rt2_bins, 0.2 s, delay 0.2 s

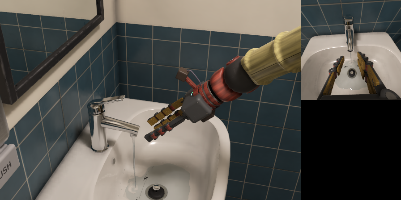R 379 551 927, 2 72 -69, 100 -3 0, 46. Camera -361 375 1494, 82 21 -53, 25 -97 0

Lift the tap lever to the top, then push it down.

0 128 153 148 132 127 130 171
